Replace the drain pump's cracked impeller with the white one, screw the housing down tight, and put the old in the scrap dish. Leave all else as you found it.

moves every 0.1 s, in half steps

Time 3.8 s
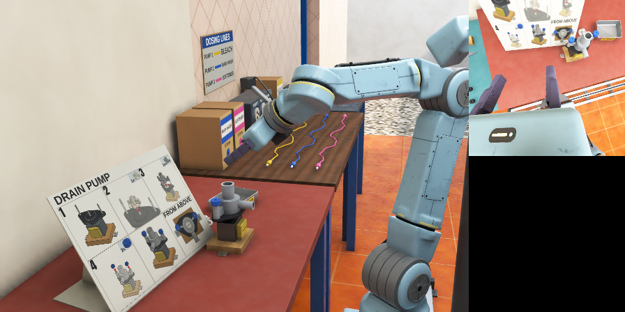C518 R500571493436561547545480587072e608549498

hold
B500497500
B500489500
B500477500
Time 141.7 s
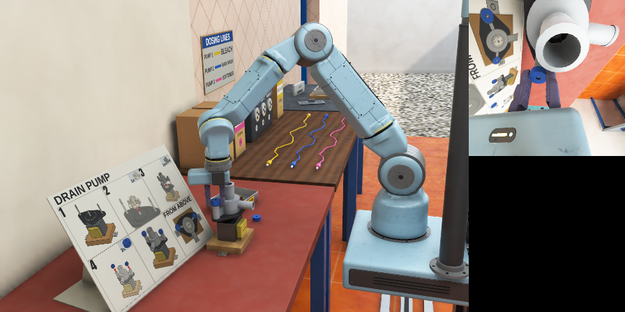C518 R485625541500600500600500490024e547527567

R499498489500608500500
R498498490500608500500
R495498491500610500500
R494498492500612500500
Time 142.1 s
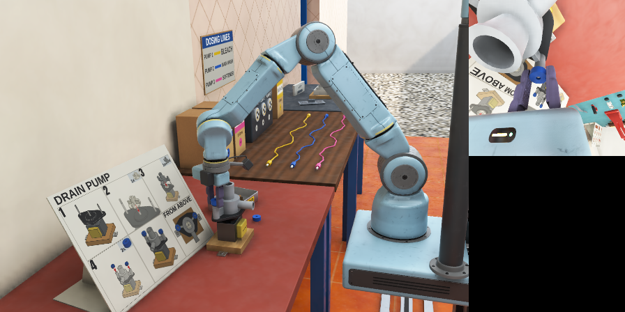C518 R483625539500600500560500420024e547526559

R492498494500612500500
R491498498500616500500
R491498498499614502500
R492498501499616502500
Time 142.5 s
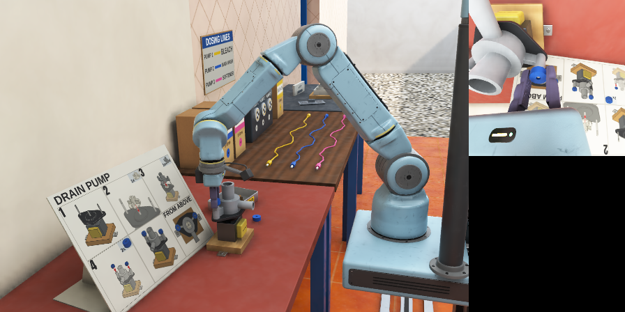C518 R481625538499600501477500403024e546526551

R492498504498614499500
R493498505498616499500
R495498506497618500500
R498498509497616500500
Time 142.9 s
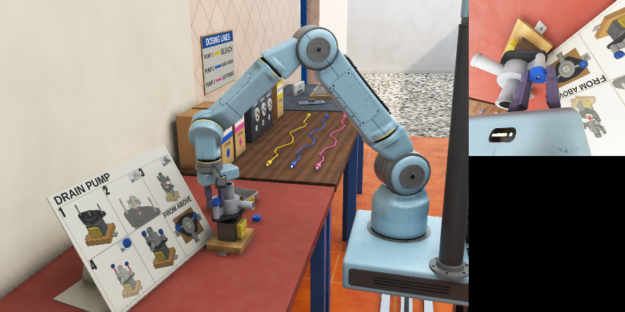C518 R479625540500600500410500456024e546527544

R500498510497614500500
R502498510497618500500
R504498508498618499500
R506500508498616499500
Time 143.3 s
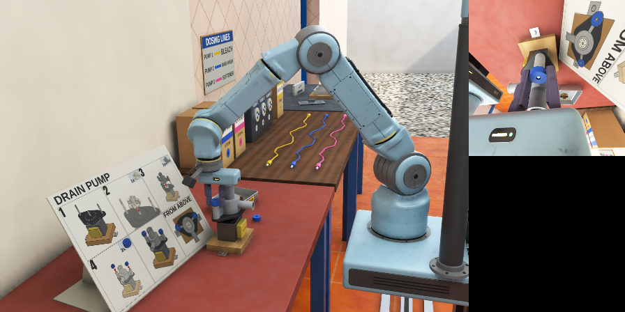C518 R479625542500600500405500530024e546528538

R509500508497620500500
R511500506497620500500
R512500505498600499500
R507500501501552498500
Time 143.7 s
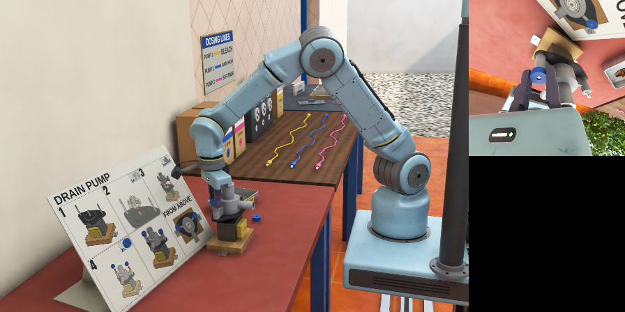C518 R480625544500600500463500593023e547528531

hold
hold
R503500500500502500513
hold
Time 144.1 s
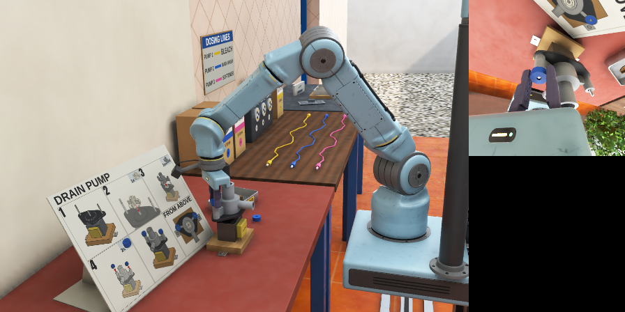C518 R480625544500600500465500594023e547528530

hold
hold
hold
R500500500
R499500504
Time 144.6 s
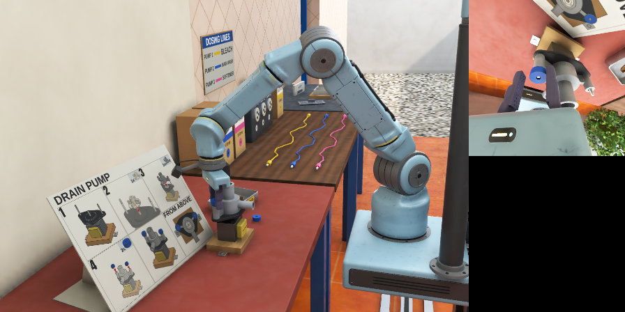C518 R481625544500600500466500594036e547528530

hold
hold
hold
R500470503500488500500
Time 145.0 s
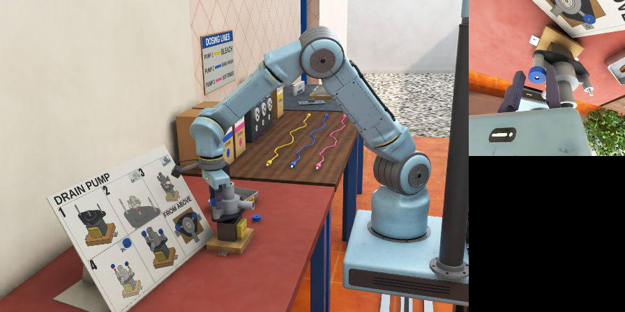C518 R480625545500600500465500594036e547528530

R502442507500472500500
R512434526500444500500
R523446545500418500500
R532466558500408500500
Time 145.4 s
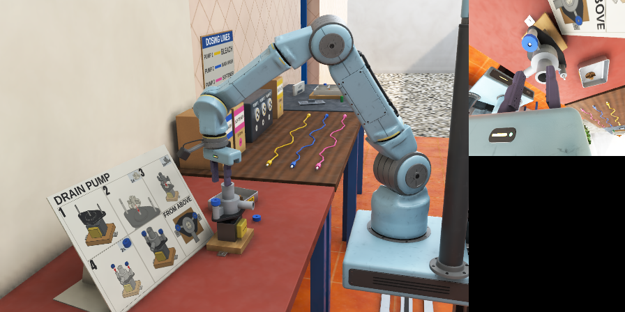C518 R484612552499600500425500566036e554522538

R540490562501408498500
R541508563501406498500
R542524559500408500500
R542536556502410501500
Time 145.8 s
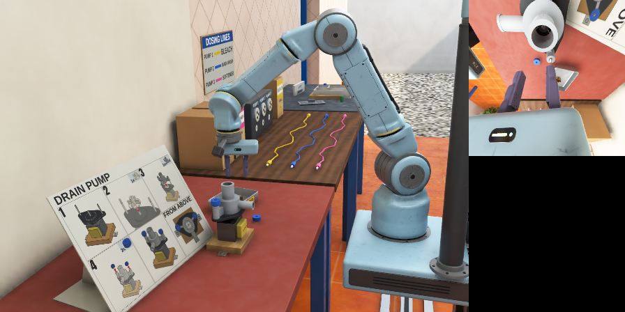C518 R493615565500600499400500501036e559519549

R542546553503408500500
R543554549501404498500
R543568546501400498500
R541574542502400501500
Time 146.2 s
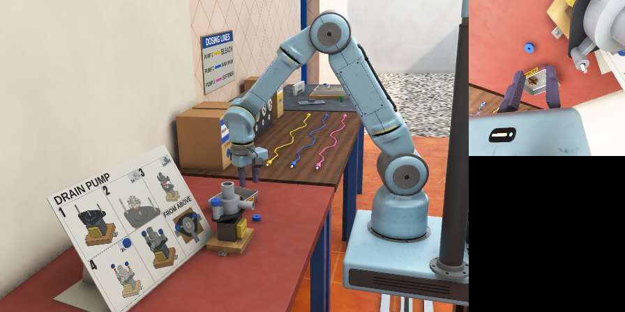C518 R501626575500600500420500440036e558519558

R537582534502398501500
R534588528501400498500
R527584520501410498500
R518568510502430501500
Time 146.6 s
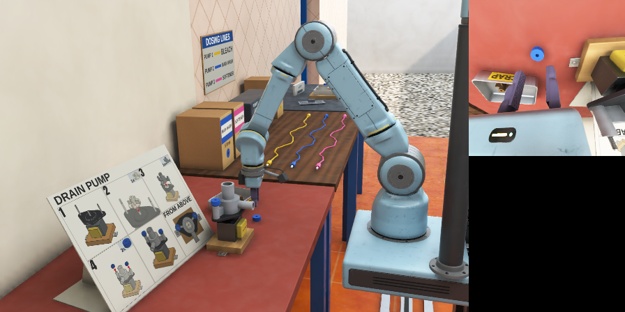C518 R509647582500600500488500401036e552525570

R510540501502460501500
R501512498500488500500
hold
hold
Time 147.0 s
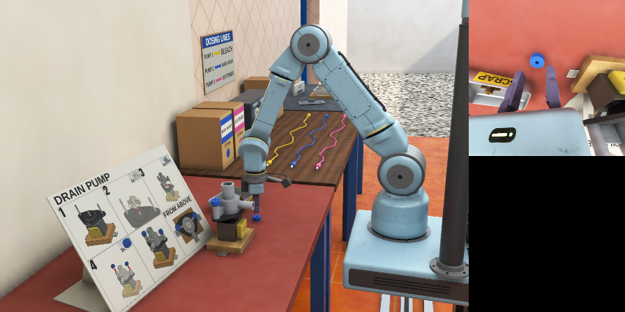C518 R510650581500600500500500400036e549527573

R500520500
R502538501
R500540500
R500532500
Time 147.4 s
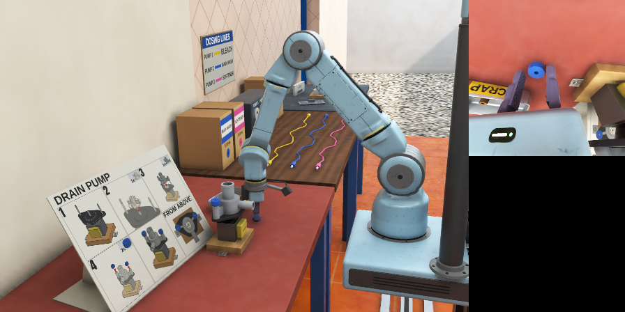C518 R510656582500600500500500400036e544531574

R500518500
hold
hold
R500498503500500500464
R499500507
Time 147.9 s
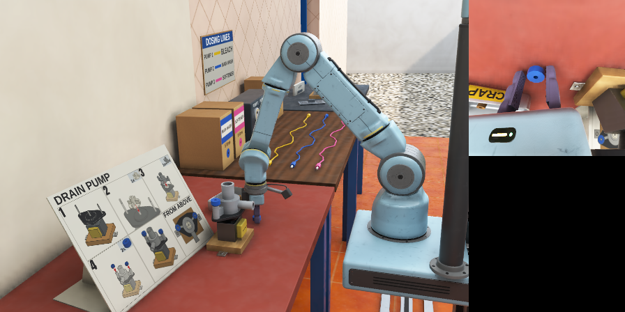C518 R510658582500600500500500400036e543533575

hold
hold
R500500500
hold
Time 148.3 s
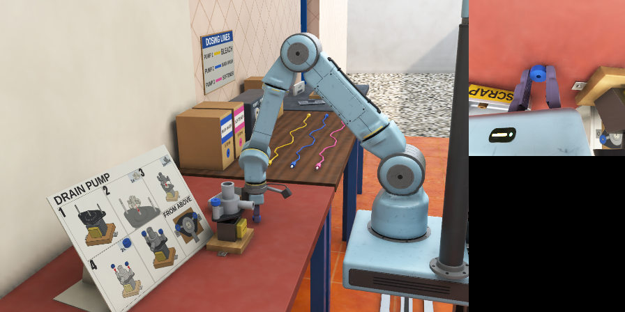C518 R510658582500600500500500400024e543533575

hold
hold
R501466498500468500500
R503432497500434500500
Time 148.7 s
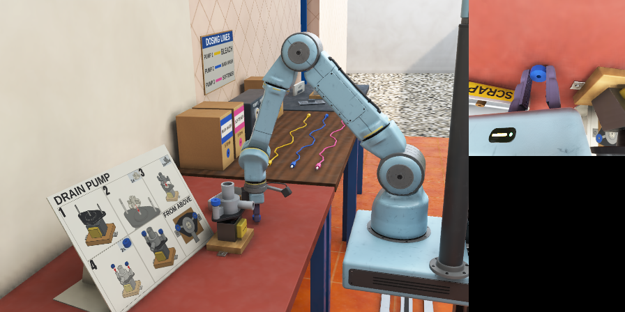C518 R509656582500600500510500400024e545531576

R502420494502414501500
R496422492500404500500
R492426491501404498500
R488428490501406498500
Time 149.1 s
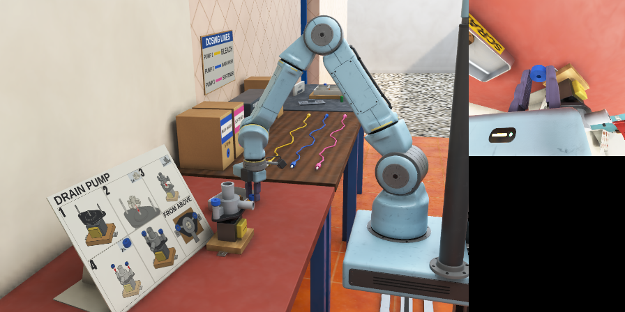C518 R509640581500600500565500424024e559522578

R482430487500404500500
R479434485500406500500
R474434484500404500500
R468434482500400500500
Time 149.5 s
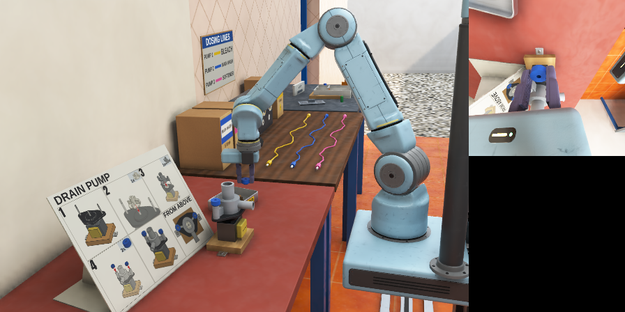C518 R504623577500600501600501496024e567519579

R464438478498400499500
R455458470500398497500
R447480467501394498500e469524531
R461516478500408500500
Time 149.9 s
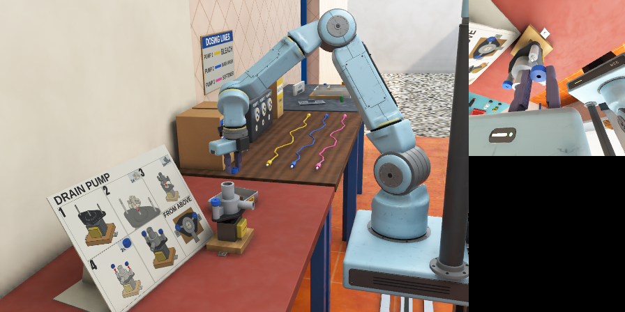C518 R495613571500600500573500568024e565521583

R481544492500432500500
R493536496499462502500
R498512499
hold
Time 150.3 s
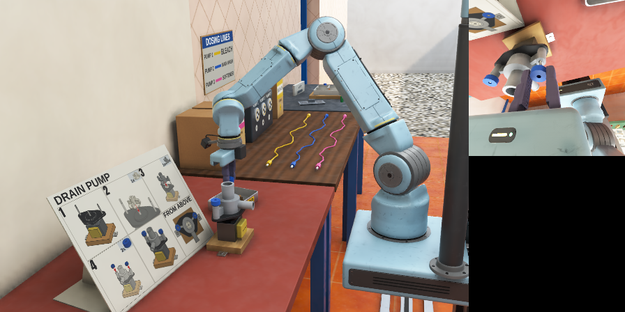C518 R492619570500600500547500588024e560526587

hold
R500506500501500498500
R502508501
R502510501
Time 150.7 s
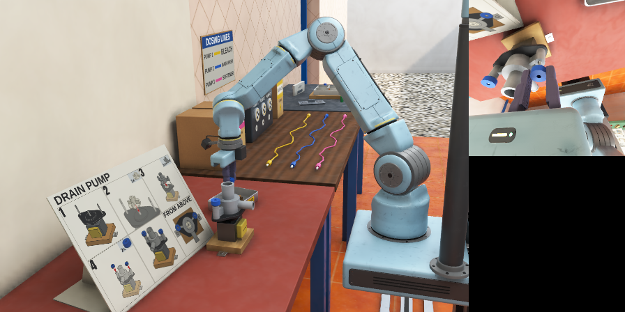C518 R492620570500600500547500588024e560526587

R501508498
R501508498
R500508500
hold
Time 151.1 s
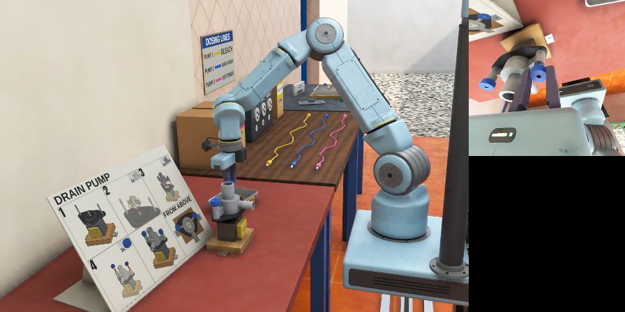C518 R492622570500600500548500588024e559526588

hold
hold
R500506500
R501512498500506500500
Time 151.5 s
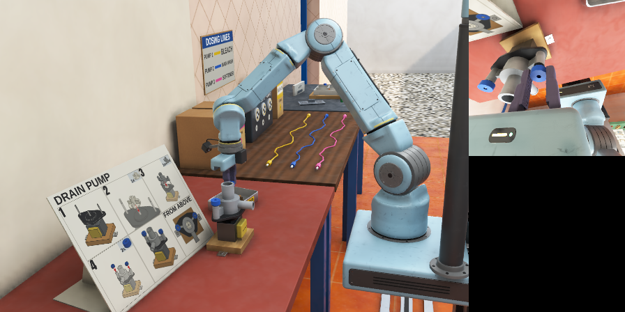C518 R492623570500600500548500588024e559527588

R503510497500544500500
R508504494500584500500
R506504492500602500500
R505504491500604500500
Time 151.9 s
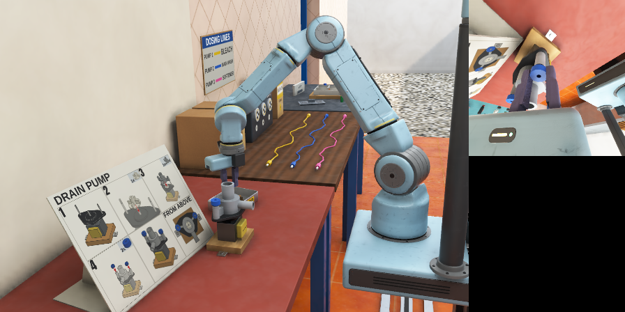C518 R494623569500600500590500543023e559525583

R503504490500606500500
R500504490497606500500
R501504490497608500500
R498504490500610500500
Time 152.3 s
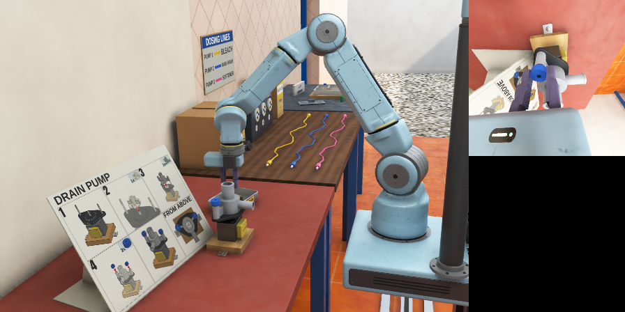C518 R494624567500600500597500474023e558522575

R495504491500612500500
R494504492500610500500
R492504494500610500500
R493504496500612500500
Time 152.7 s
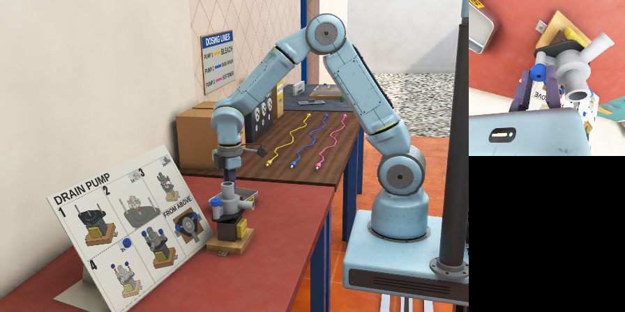C518 R492624565500600500545500410023e556522567

R491504498497610500500
R492504501497612500500
R490504502498610499500
R492504504498614499500
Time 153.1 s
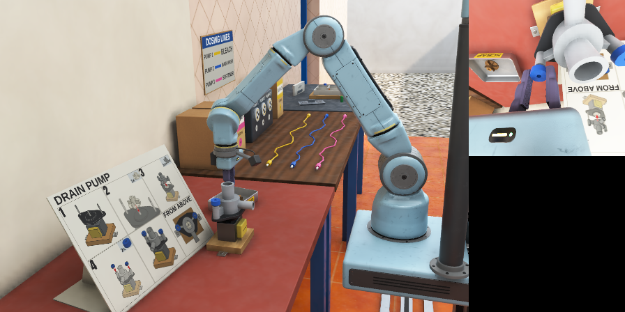C518 R489624565500600500454500411023e554522561

R492504506498618499500
R495504509497618500500
R497504510497616500500
R500504510497618500500
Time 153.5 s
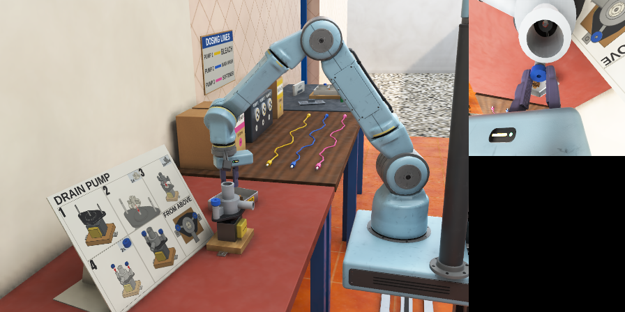C518 R488624567500600501402500479023e552523555

R502504510497616500500
R504504511497618500500
R505504509499616502500
R509504508499620502500
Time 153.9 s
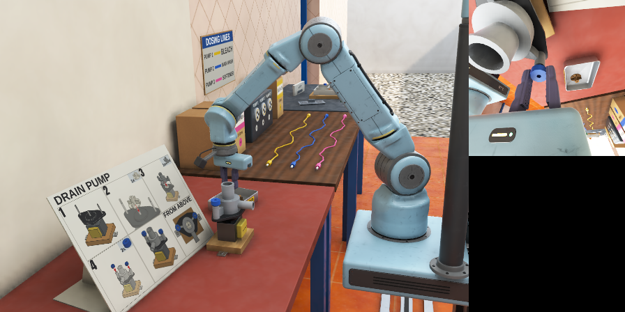C518 R489624570500600500423500563023e551523549

R509504505499608502500e499502479
R506504502499568502500
R503504500499524502500
hold
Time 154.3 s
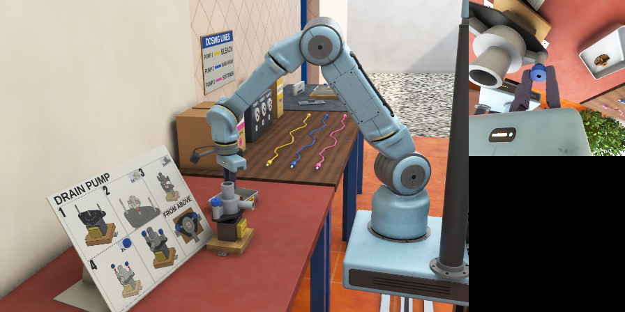C518 R490624570500600500455500589023e550524546

hold
R497502503500500500510
R496502505500492500500
R492502501500454500500
R489500494500412500500
